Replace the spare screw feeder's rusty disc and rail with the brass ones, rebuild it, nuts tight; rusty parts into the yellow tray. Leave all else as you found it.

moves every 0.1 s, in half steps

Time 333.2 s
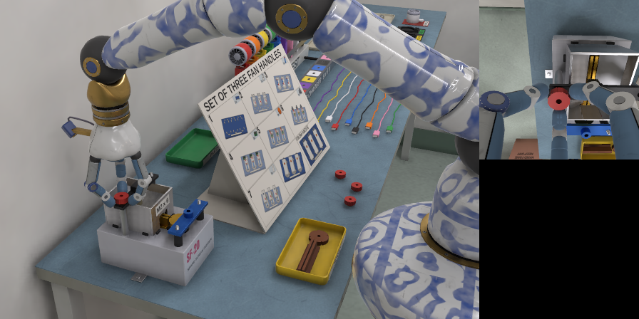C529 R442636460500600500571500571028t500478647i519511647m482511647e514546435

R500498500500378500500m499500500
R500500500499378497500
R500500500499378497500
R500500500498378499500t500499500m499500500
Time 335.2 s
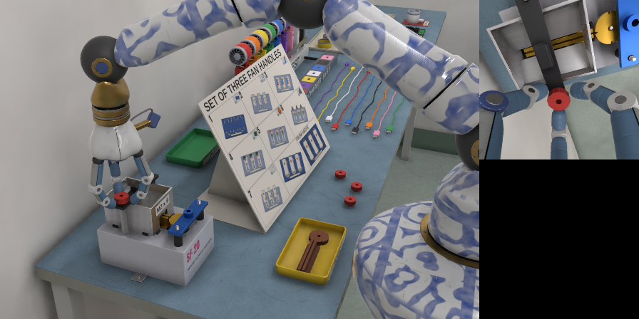C529 R443636461500600500546500411030t500477647i520511647m480511647e520550462

R500500500500378500500
R500500500500386500500
R500498500500426500500
R502500501500470500500
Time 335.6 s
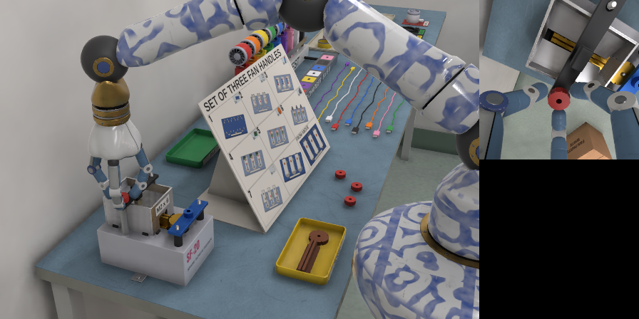C529 R442636461500600500591500458030t500477647i520511647m480511647e521552465

R500500500
hold
Rt500503500i497499500m503499500
Rt500505500i496498500m505498500
R502500501t500505500i496498500
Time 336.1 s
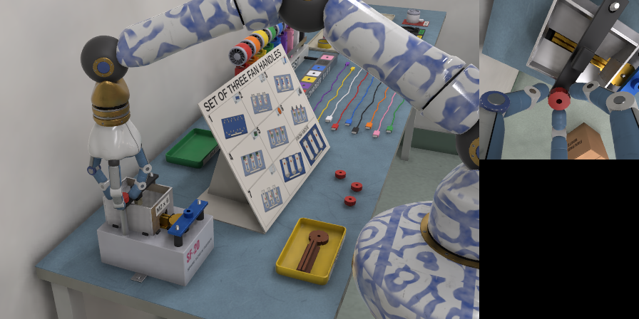C529 R442636461500600500591500459026t500479647i518511647m482511647e521552465

Rt500505500i496497500m505497500
R502500501500502500500t500500499i495497500m500499500
Rt500504498i496498498m505497498
R500500500500508500500t500510496i490494494m511493494
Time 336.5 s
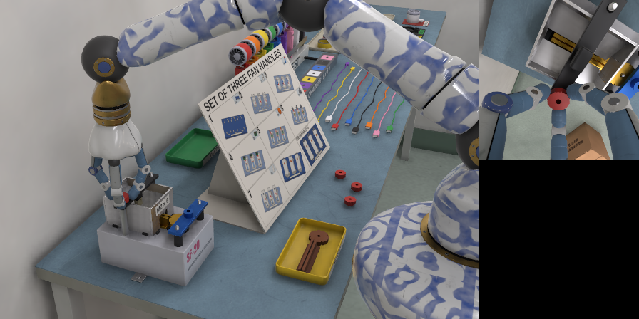C529 R443636461500600500591500458022t500480647i516509647m483509647e521552465

R500500500500544500500t500512495i488493493m514492492
R500500500500586500500
R500498500500608500500t500511495i487493493m513492493
R500498500500614500500t500512494i486492492m515491492
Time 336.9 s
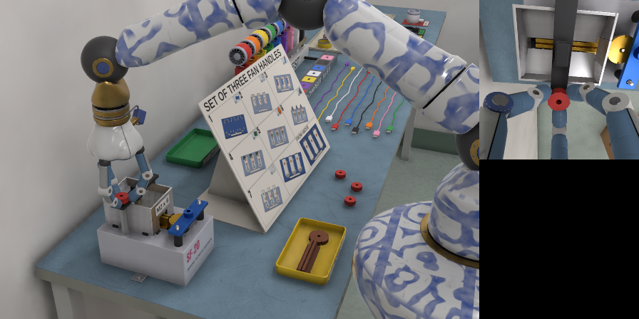C529 R443636461500600500567500425020t500482646i516509646m485509646e520550463

R502500501500614500500t500514494i484491491m516490491
R502498501500614500500t500514493i483491490m517489490
R500498500500614500500
R500498500500614500500e496494482
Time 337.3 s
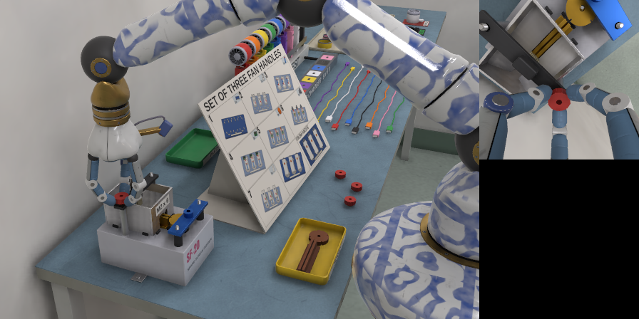C529 R442636461500600500491500400020t500482646i515509646m485509646e519548458

R501498498500614500500
R502498501500614500500
R502498501500614500500
R500498500500614500500
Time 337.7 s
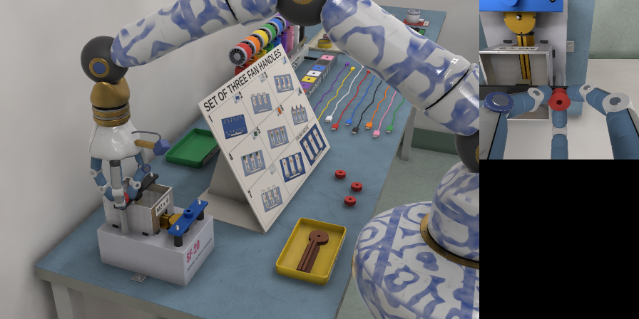C529 R442636461500600500421500439020t500483646i515509646m485510646e519546454

R500498500502614501500
R501498498502614501500
R500498500500614500500
R500498500500614500500
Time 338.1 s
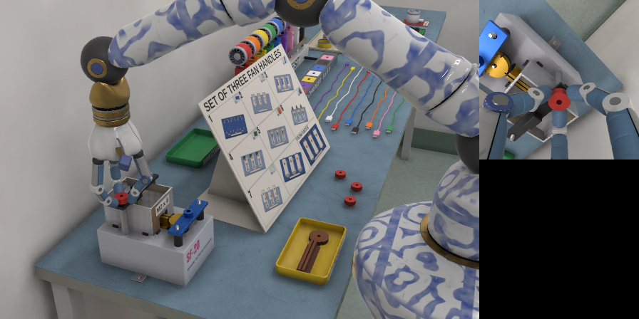C529 R442636461500600500403500526020t500482646i515509646m485509646e517545448

R502498501500614500500
R502498501502614501500
R500498500502614501500
R500498500502612501500
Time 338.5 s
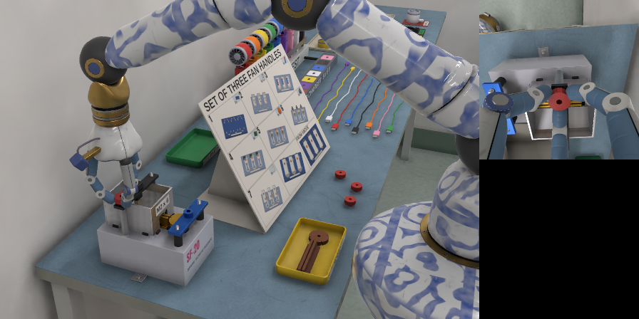C529 R442636461500600500453500588020t500482646i516509646m485509646e516545443

R500498500501612503500
R500498500501614503500
R500498500500614500500t500513494m516488490
R500498500500614500500
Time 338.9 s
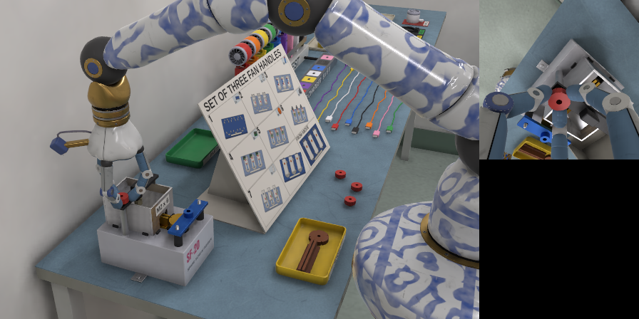C529 R442636460500600500532500595020t500482646i516509646m485509646e515545438

R500498500502614501500e496500482
R500498500502614501500
R500498500502614501500
R500498500502606501500
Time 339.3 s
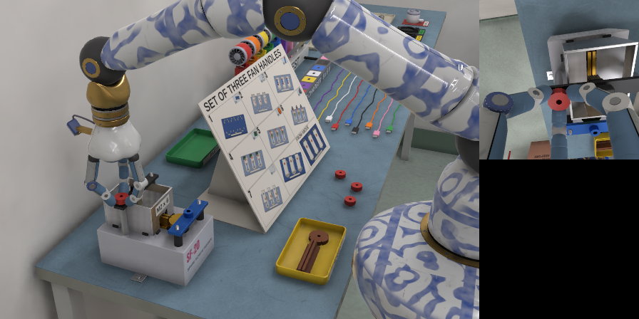C529 R442636460500600500591500541020t500482646i515509646m485509646e513546434

R500498500502568501500
R500498500500528500500
hold
hold
